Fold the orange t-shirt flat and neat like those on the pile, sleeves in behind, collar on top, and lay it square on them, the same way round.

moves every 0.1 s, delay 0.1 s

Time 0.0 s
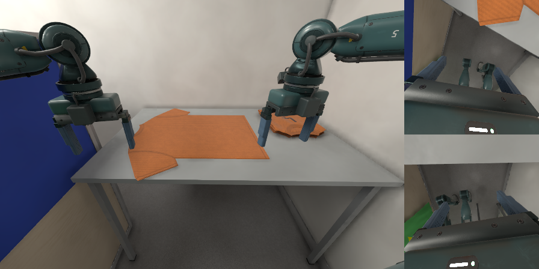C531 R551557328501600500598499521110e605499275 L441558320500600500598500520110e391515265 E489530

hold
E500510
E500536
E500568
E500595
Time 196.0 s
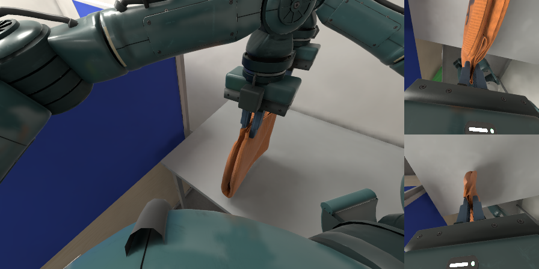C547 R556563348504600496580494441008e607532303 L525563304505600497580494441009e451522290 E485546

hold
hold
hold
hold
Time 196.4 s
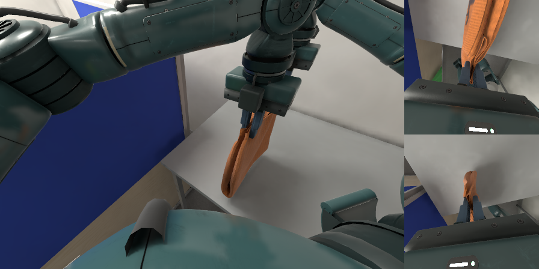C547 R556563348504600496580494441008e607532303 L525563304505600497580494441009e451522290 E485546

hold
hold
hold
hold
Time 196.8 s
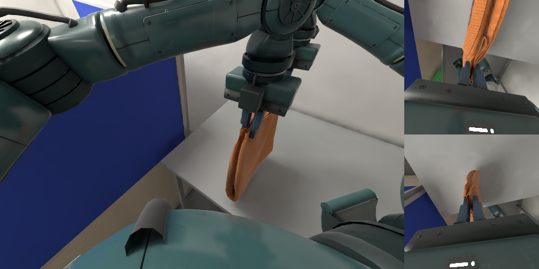C547 R556563348504600496580494441008e607532303 L525563304505600497580494441009e451522290 E485546

hold
hold
hold
hold
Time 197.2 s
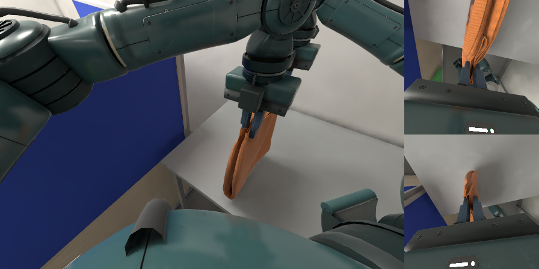C547 R556563348504600496580494441008e607532303 L525563304505600497580494441009e451522290 E485546

hold
hold
hold
hold
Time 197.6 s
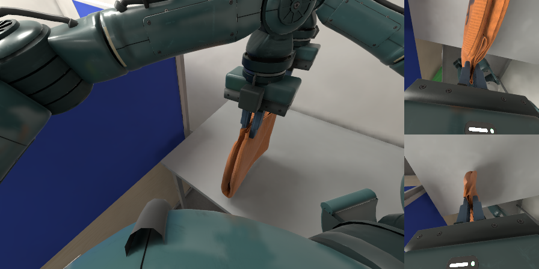C547 R556563348504600496580494441008e607532303 L525563304505600497580494441009e451522290 E485546

hold
hold
hold
hold
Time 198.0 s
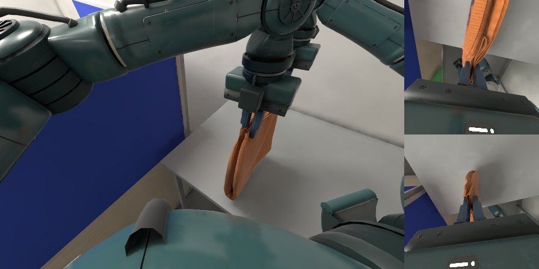C547 R556563348504600496580494441008e607532303 L525563304505600497580494441009e451522290 E485546

hold
hold
hold
hold
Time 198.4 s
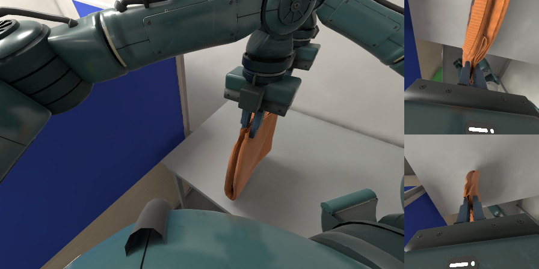C547 R556563348504600496580494441008e607532303 L525563304505600497580494441009e451522290 E485546

hold
hold
hold
hold
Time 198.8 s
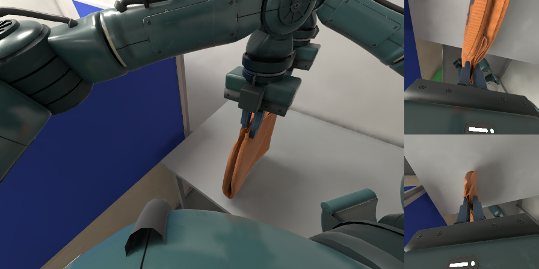C547 R556563348504600496580494441008e607532303 L525563304505600497580494441009e451522290 E485546

hold
B500499497
B499497490
B498495479
B498492469
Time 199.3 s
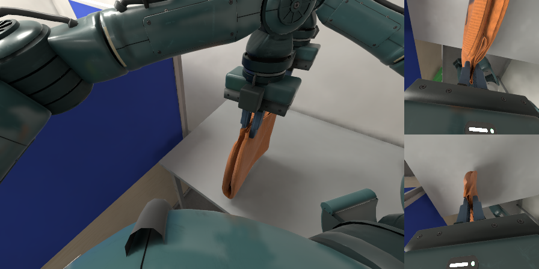C547 R556563348504600496580494441008e607532303 L525563304505600497580494441009e451522290 E485546

B497489459
B497486450
B496485442
B495483435
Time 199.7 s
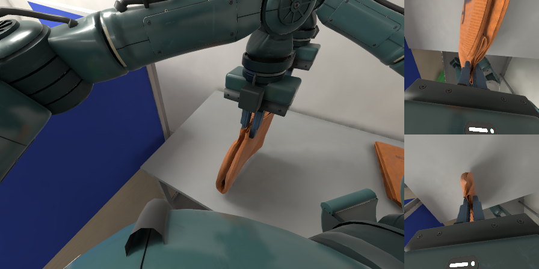C547 R556563348504600496580494441008e607532303 L525563304505600497580494441009e451522290 E485546

B494481429
B494480425
B494480422
B494480421
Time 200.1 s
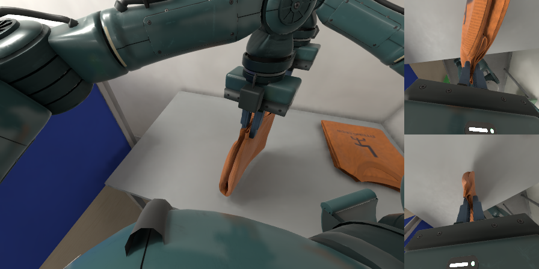C547 R556563348504600496580495441008e607532303 L525563304504600497580495441009e451522290 E485546

B494479421
B494479421
B494480423
B494481428
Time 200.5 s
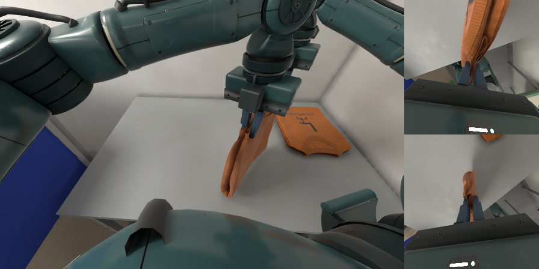C547 R556563348504600496580495441008e603532305 L525563304504600497580495441009e447522288 E485546

B495483434
B496484440
B496486447
B497488455
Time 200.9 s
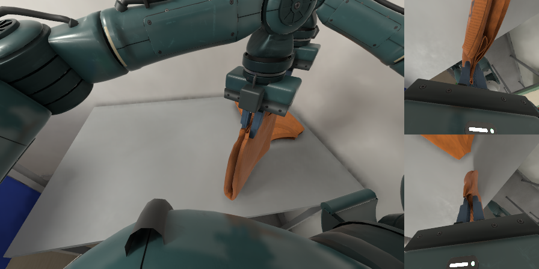C547 R556563348504600496580495441008e604532305 L525563304504600497580495441009e448522289 E485546

B497491465
B498494475
B499496485
hold
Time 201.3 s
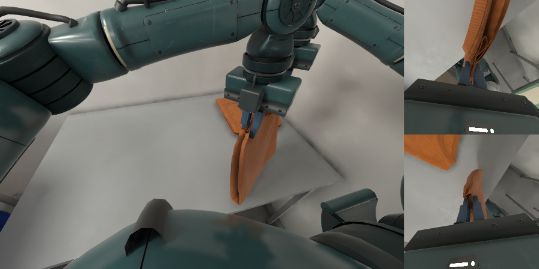C547 R556563348504600497580495441008e606532303 L525563304504600497580495441009e450522290 E485546

hold
hold
hold
hold
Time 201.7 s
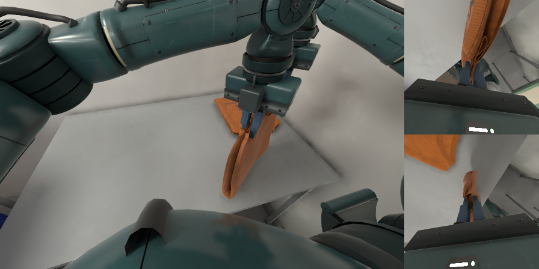C547 R556563348504600496580494441008e607532303 L525563304504600497580495441009e451522290 E485546

hold
hold
hold
hold
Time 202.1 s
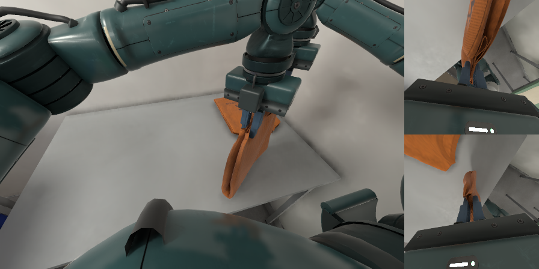C547 R556563348504600496580494441008e607532303 L525563304504600497580495441009e451522290 E485546

hold
hold
hold
hold
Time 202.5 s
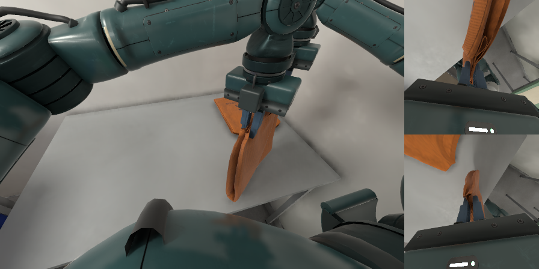C547 R556563348504600496580494441008e607532303 L525563304504600497580495441009e451522290 E485546

hold
hold
hold
hold
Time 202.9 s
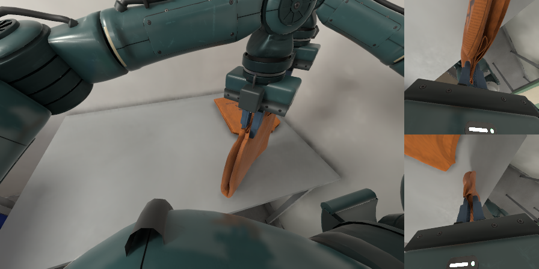C547 R556563348504600496580494441008e607532303 L525563304504600497580495441009e451522290 E485546

hold
hold
hold
hold
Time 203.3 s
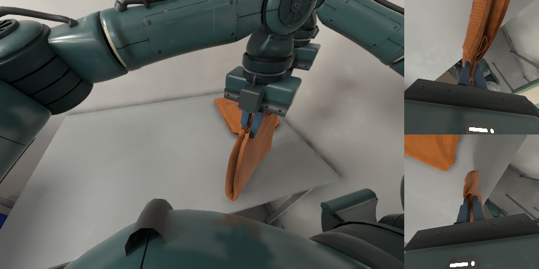C547 R556563348504600496580494441008e607532303 L525563304504600497580495441009e451522290 E485546

R499500501501501501500 L495500504501501501500
R498500503502503502500 L491500508502503502500
R497499506503504503500 L489499511503504502500
R495499507503504503500 L488499512503504503500
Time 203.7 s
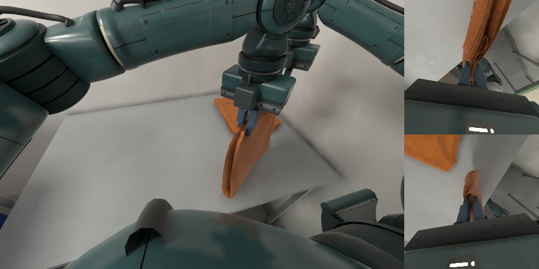C547 R556563349502600498579497439008e607532302 L523563306503600499579497439009e450522290 E485546

R493499508504504503500 L487499513504504503500
R492499510504505504500 L486499515505505504500
R492499511505505504500 L484499517506506504500
R492500512506506504500 L483499519506506504500
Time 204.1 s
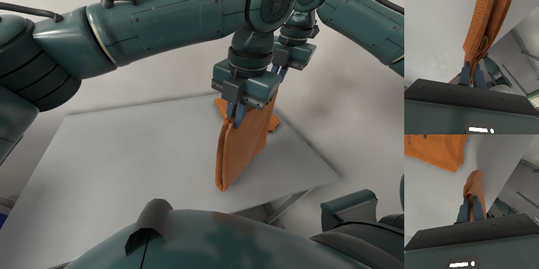C547 R552562353496600505574506433008e606533303 L516562313497600506574506433009e446520290 E485546

R490499512506506505500 L483499521507506504500
R489499513507506505500 L482499522507506505500
R490498515507507505500 L482499523508507505500
R490498516508507506500 L482499525509507505500
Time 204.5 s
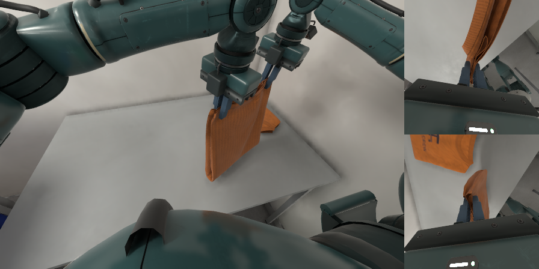C547 R548562358491599514568517428008e606533303 L509562322492599515568516428009e443519290 E485546

R490499516508507506500 L482499526509508505500e490494498
R491499517509507505500 L482498527510508504500e488494498
R490498518510508505500 L482498528511508504500e488496498
R490498518510508506500 L481498530511508504500e489498499
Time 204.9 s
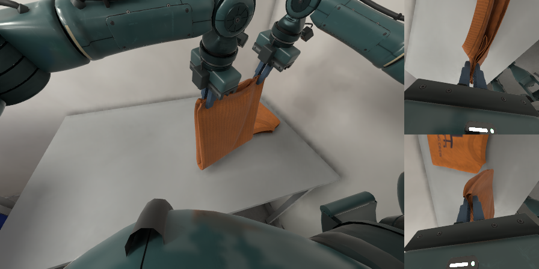C547 R544562366485595528558531424008e606534304 L501562333489595530557531424009e439518289 E485546

R490498519510508506500 L482498530511509504500e488499499
R491498519511508505500 L483498531512509504500e486499498
R490498519511508505500 L484498531512508504500
R491498520511508505500 L484497530512508504500
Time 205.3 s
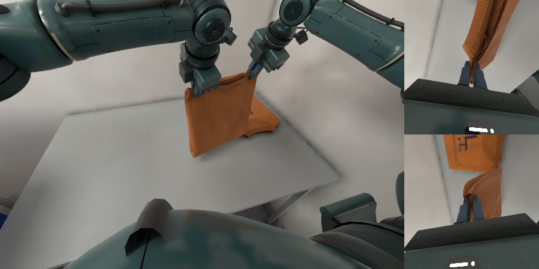C547 R540561374482588544545547424008e605535305 L494561346488588547545547424009e433517288 E485546

R491498520512507505500 L484498530512508504500
R491498520512507504500 L485498530512508503500
R491498520511507504500e494500505 L486498530512507503500
R491498519511506504500 L487498528511507502500
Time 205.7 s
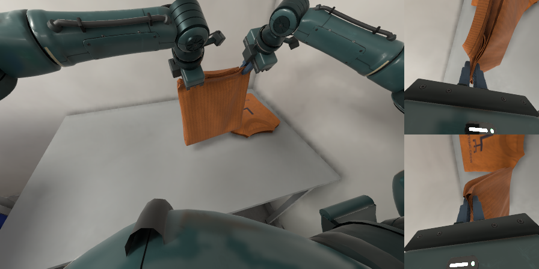C547 R535560384482577561532564430008e603537306 L486560361490576564532563430009e427519288 E485546

R492498519511506503500 L487498527511507502500
R491499519510506503500 L488498526511507502500
R491499519510505503500 L489498526511506503500e493503499
R493499518509505503500 L490499525510505502500
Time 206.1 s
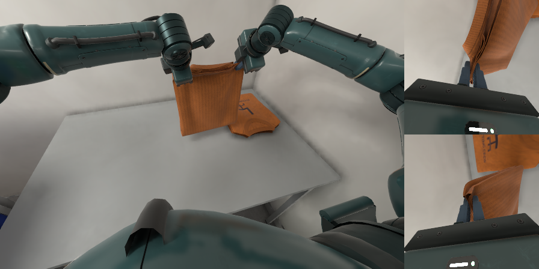C547 R531560392484566574524575438008e600538309 L481560373495565576523575438009e423522287 E485546

R494498516509505503500 L491498523509505502500
R494498516509504502500 L491499521509505502500
R494499515508503502500 L492499519508505501500
R495499514507503502500 L493499518508504501500
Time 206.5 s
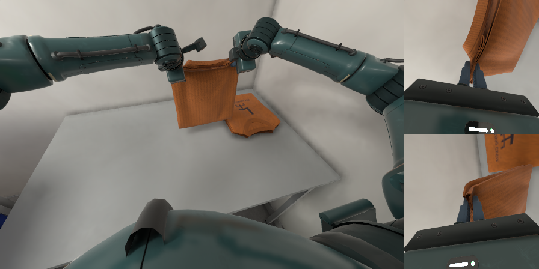C547 R528559399486556582517583447008e596541312 L477559382500555584517583446009e420525288 E485546

R496499512507503501500 L494499516507503501500
R496498510506503501500e494500504 L494499514506503501500
R497499509505503501500 L495498512505503501500
R497499507504502501500 L496499509504502501500
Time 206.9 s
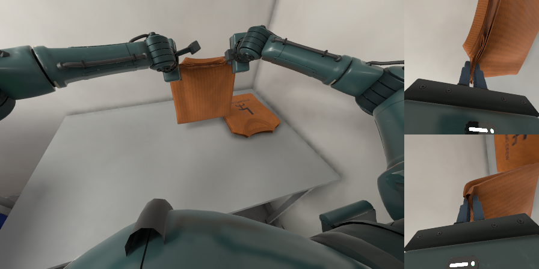C547 R526559404489548587514587453008e593542313 L475559389503547588513587453009e419528288 E485546

R498500504
L500499501
hold
hold
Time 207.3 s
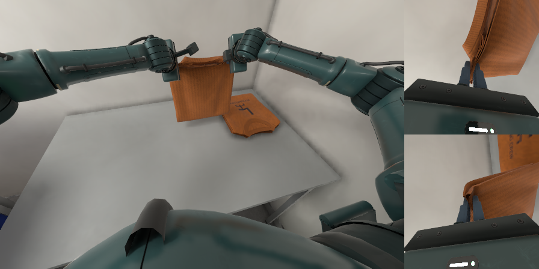C547 R526559405489547588513588455008e592542314 L474559390503546589513588454009e419528288 E485546

hold
R501500500
hold
hold
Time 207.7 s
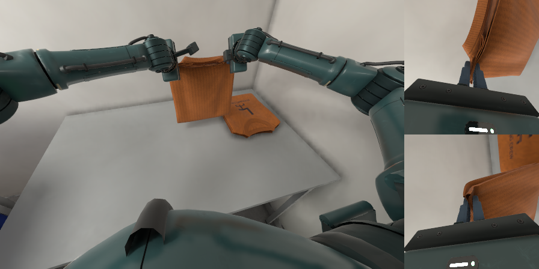C547 R526559405489547588513588455008e593542314 L474559390503546589513588454009e419528288 E485546

hold
hold
E499496
E495481
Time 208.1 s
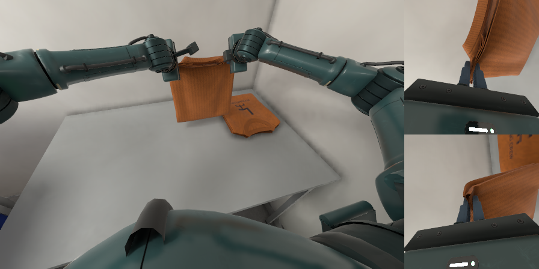C546 R526559405489547588513588455008e593542314 L474559390503546589513588454009e419528288 E485546

E489464
E487458
E490469
hold
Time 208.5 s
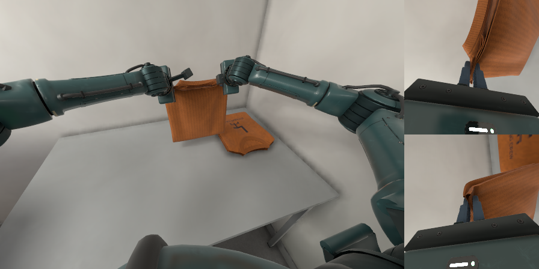C539 R519562405486547587515588455008e589545317 L468562388499546589515588455009e417531284 E483538

hold
hold
hold
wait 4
Re499512500
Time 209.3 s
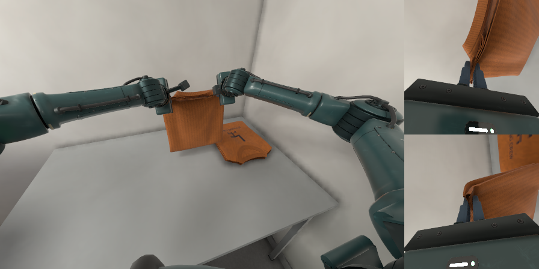C537 R516563405485547587515588455008e588546317 L466563387498546589515588455009e416532282 E482536

Re496524501 Le500497499
Re493529501
Re492528500
Re491529499
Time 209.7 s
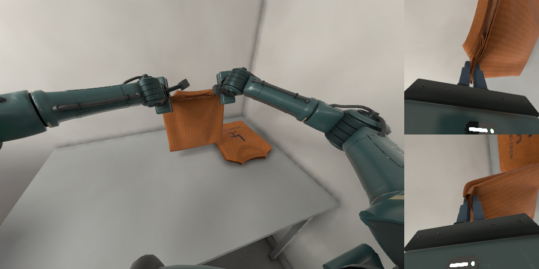C537 R516563405485547587515588455008e586554318 L466563387498546589515588455009e416531282 E482536

R499500500501500500500e488529499
Re486528499
Re484528498
Re481529497
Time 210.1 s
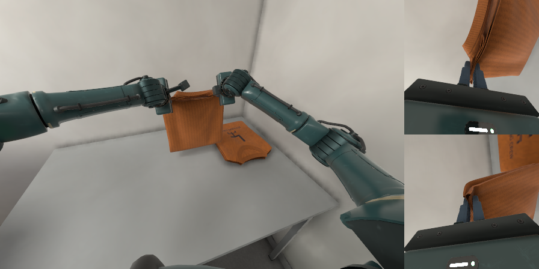C537 R516563404484546587516588456008e579569317 L466563387498546589515588455009e416531282 E482536

Re478528497
Re476527496 L500500500501500500500
Re473526495
Re470524494
